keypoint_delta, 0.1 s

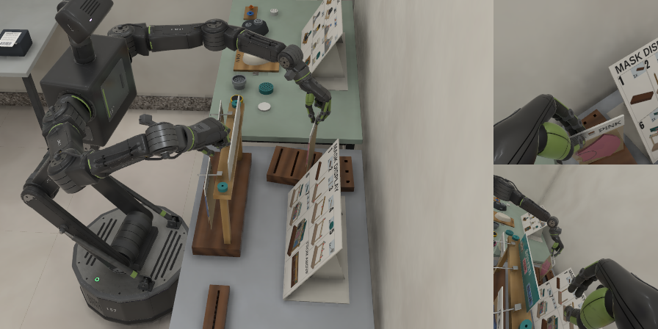R -116 1038 1108, 24 94 24, 67 -34 66, 20, tips 15 29 125, 24 64 126, 7 64 125, -10 40 66, -22 39 60. L 183 1279 1485, -8 95 -30, -97 0 25, 0, tips 15 -39 124, 23 -52 126, 6 -53 125, -10 -40 58, -21 -40 53. Base. Camera 1508, -3 71 71, 100 4 0

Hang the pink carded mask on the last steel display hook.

R500500500496501497502498503t500500500m500500500r500500500l500501500 L500500500t501488496i499506498m499505498r500500499l500500500 B500500500
